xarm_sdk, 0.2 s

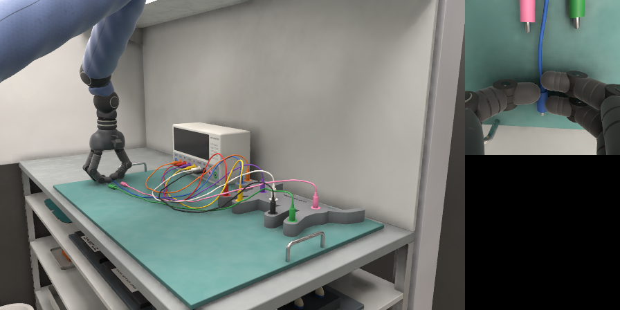R 675 70 904, 1 7 -100, -98 22 0, 2, tips 0 -14 157, 15 7 159, -15 14 159. Base. Camera -10 -1005 1230, 76 61 -19, 63 -78 0
arm.set_servo_cartesian([674.7, 69.6, 904.4, 179.7, 4.2, -102.5])
arm.set_gripper_position(12)
arm.move_thumb(0.0, -14.1, 157.1)
arm.move_index(15.2, 7.2, 159.2)
arm.move_middle(-15.2, 13.9, 159.4)
base.move(0.0, 0.0, 0.0)

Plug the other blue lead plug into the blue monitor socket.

arm.set_servo_cartesian([674.9, 69.5, 904.0, 179.7, 4.2, -102.5])
arm.set_gripper_position(0)
arm.move_thumb(0.0, 2.9, 147.1)
arm.move_index(15.2, -7.8, 151.1)
arm.move_middle(-15.2, -0.1, 152.1)
